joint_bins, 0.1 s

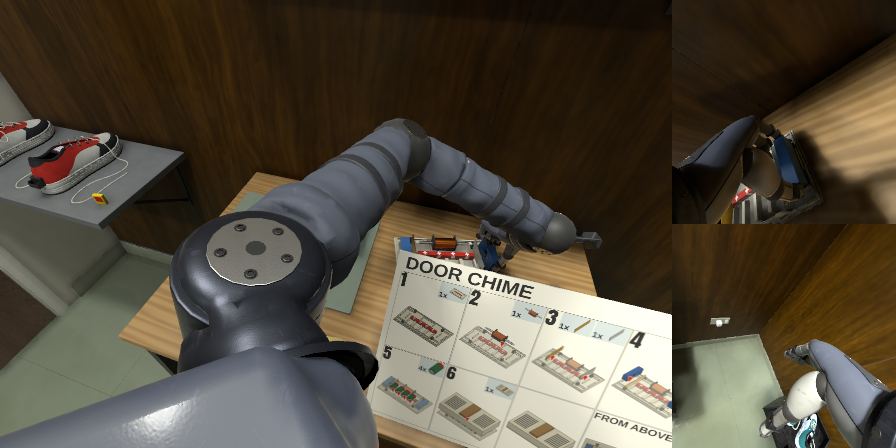R joints 93 38 -57 85 -117 97 -142, 631 -227 1202, 0 0 -100, 100 0 0, 96, tips 15 -12 123, 21 106 124, 4 106 125, -13 107 122, -28 104 102. L joints 79 43 -108 75 49 -80 110, 606 405 817, -6 9 -99, -42 -91 -6, 52, tips 15 -3 125, 15 -94 127, 7 -45 62, -11 -43 56, -22 -42 51. Torso joints 697. Head 69 45. Camera 80 75 1411, 25 66 -71, 93 -36 0

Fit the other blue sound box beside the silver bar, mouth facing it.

128 128 128 128 128 128 128 255 128 128 128 128 128 128 128 128 128 128 128 128 128 128 128 126 134 130 133 127 135 132 98 128 128 128 128 128 128 128 128 128 128 128 128 128 128 128 128 128 128
